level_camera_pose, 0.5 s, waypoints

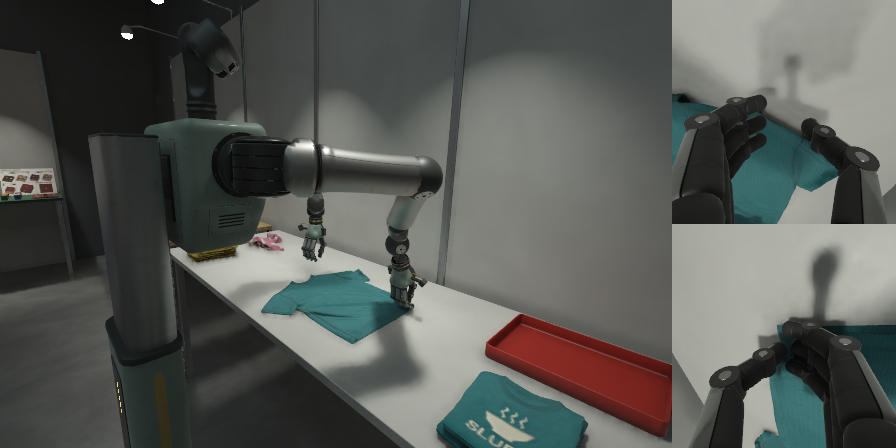R 257 504 1043, 25 94 23, -70 34 -63, 3, tips 0 -5 142, 23 8 145, 0 15 148, -23 7 145. L -83 448 1359, 0 100 -1, 62 1 78, 36, tips 0 28 145, 23 -26 147, 0 -26 147, -23 -26 146. Base. Camera 533, 0 22 98, 100 -1 0
R564626511525594523430534437003t500500500i500500500m500500500r500500500 L479612590500600499562501578036t500500500i500500500m500500500r500500500 B500500500

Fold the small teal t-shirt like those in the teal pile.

R565626512525594523430534437045t500473503i500523501m500515498r500522501 L479612590500600499562501578037t500501501
